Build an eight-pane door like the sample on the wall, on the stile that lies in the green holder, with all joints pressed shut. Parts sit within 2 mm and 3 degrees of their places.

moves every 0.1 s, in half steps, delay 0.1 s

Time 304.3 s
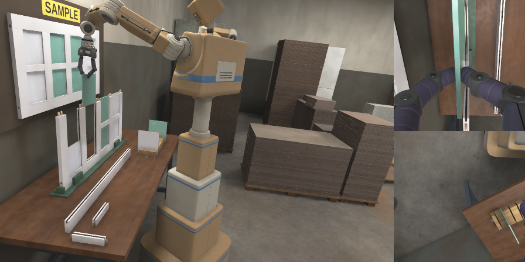C518 R558540731500600500439500421126t500426646i500574647e510464711 L358546585494600506600506493000t500507645i500493646e404467547

hold
hold
L503494496
L504486499
L504480499
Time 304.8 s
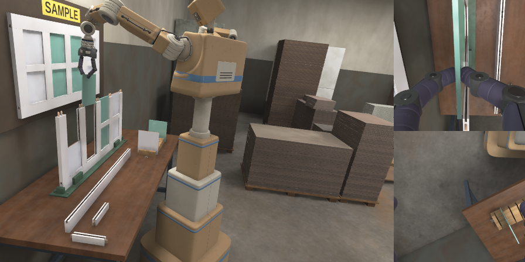C518 R558540731500600500439500421126t500426646i500574647e510464711 L358546585494600505600506493000t500507645i500493646e404467547

L504478501
L504488501
L504500501
hold
hold
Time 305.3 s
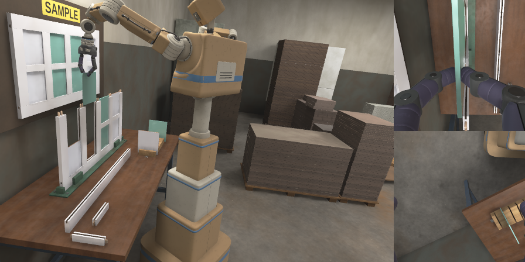C518 R558540731500600500439500421126t500426646i500574647e510464711 L358544585494600505600506493000t500507645i500493646e404466547

hold
hold
L504498499
L504502499
L504504499
L504506499
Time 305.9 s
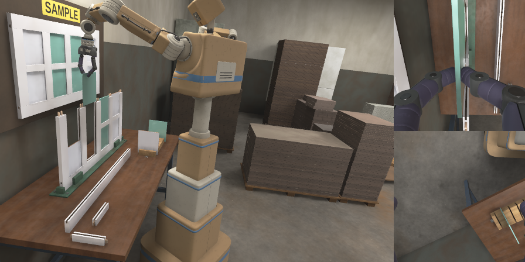C518 R558540731500600500439500421126t500426646i500574647e510464711 L358544585494600506600506493000t500507645i500493646e404467547

L504506499
L504506499
hold
hold
hold
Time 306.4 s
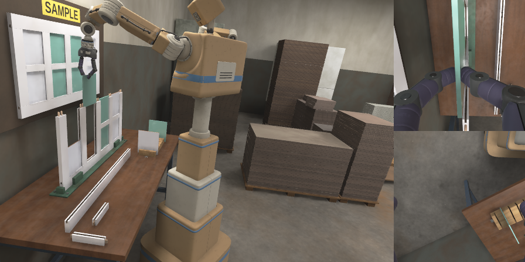C518 R558540731500600500439500421126t500426646i500574647e510464711 L358546585494600506600506493000t500507645i500493646e404468546

L504510499498498502500
L502528498496498501500
L502556498496500501500
L502578500496500501500
L504596499496500501500e477562512
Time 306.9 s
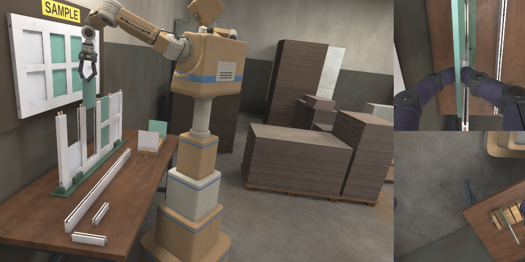C518 R558540731500600500439500421126t500426646i500574647e510464711 L358553585493600503600507493000t500507645i500493646e402471547

L504600499t500472482i500544463e478574510
L503600496500500500500e482576507
L503604496e486580510
L503604496
L503602496
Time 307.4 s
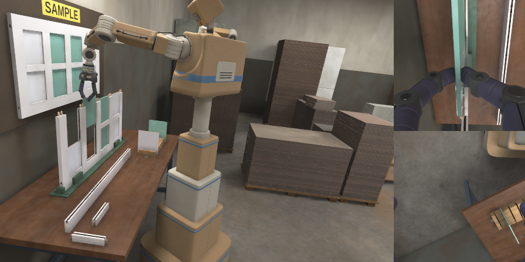C518 R558540731500600500439500421126t500426646i500574647e510464711 L358580585494600500600506493000t500507645i500493646e397489549

L504602499
L504600501
L502604498
L502598498
L502594498
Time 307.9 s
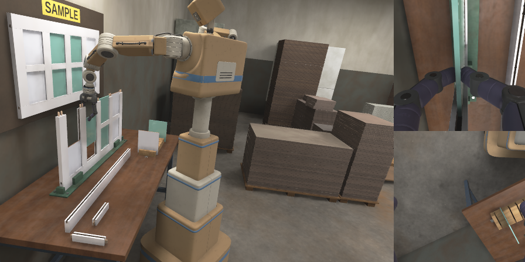C518 R558540731500600500439500421126t500426646i500574647e510464711 L358607585494600501600506493000t500507645i500493646e397507555

L502582498
L502560498
L502538500
L502522500
L504516501500500502500
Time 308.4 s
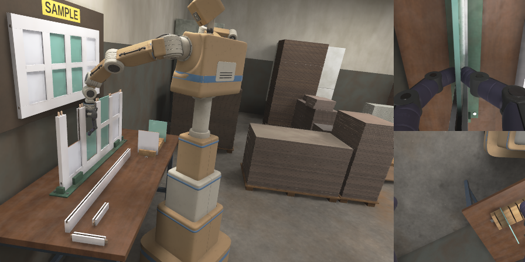C518 R558540731500600500439500421126t500426646i500574647e510464711 L358627585494600501600506493000t500507645i500493646e402522564

L504512499e516526523
L502506498e514522523
L505502497e509514516
L505500497
hold
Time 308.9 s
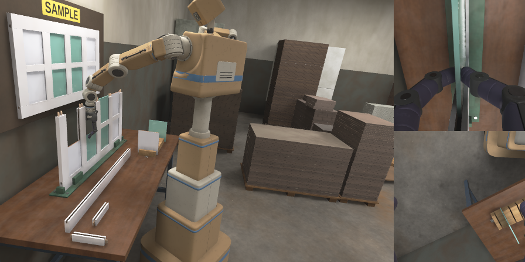C518 R558540731500600500439500421126t500426646i500574647e510464712 L357630585494600501600506493000t500507645i500493646e405527568

hold
hold
L503496496
hold
hold
L505496497
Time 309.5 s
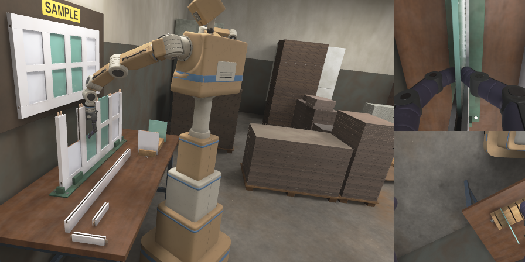C518 R558540731500600500439500421126t500426646i500574647e510464712 L357630585494600501600506493000t500507645i500493646e405527568

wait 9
Lt500481489i500533478
Lt500495498i500509496
Lt500501500i500499500
Lt500503500i500496500
Lt500506500i500493500
Lt500508500i500492500
Li500494500
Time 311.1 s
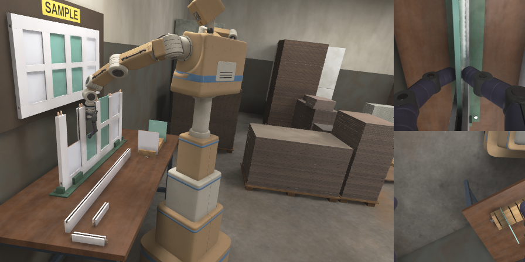C518 R558540731500600500439500421126t500426646i500574647e510464712 L357630585494600500600507493006t500511645i500489647e405527568

Lt500502500i500498500
L506492499
L507482497
L507466497
L505440495
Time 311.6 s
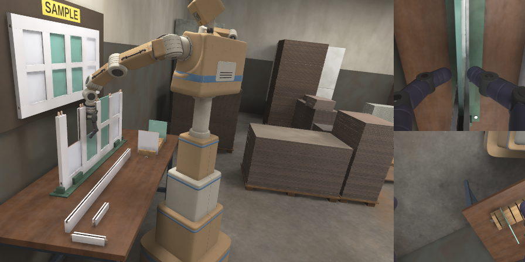C518 R558540731500600500439500421126t500426646i500574647e510464712 L357629585493600501600507493016t500516646i500484647e404526567

L505418497
L505406497
L504404499
L504402499
L504402499e491442484
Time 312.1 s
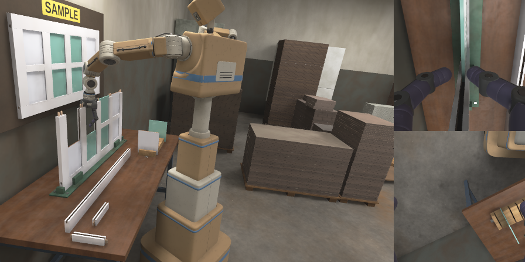C518 R558540731500600500439500421126t500426646i500574647e510464712 L357610585493600501599507493015t500516646i500484647e398511554

L504402499e494438489
L504402499e500442492
L504404499
L506408499498502498500t500507501i500493500
L511426498498508498500
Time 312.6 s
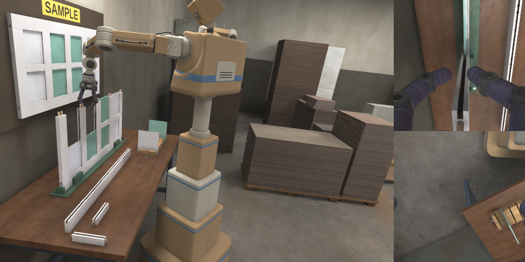C518 R558540731500600500439500421126t500426646i500574647e510464712 L358586585493600501599507493015t500516646i500484647e397496547

L520454493498518498500e503466493
L534494490498534498500t500502500e504484480
L547530488498548498500e503506474
L556554484496558497500e501520472
L560564483496564497500e502530478
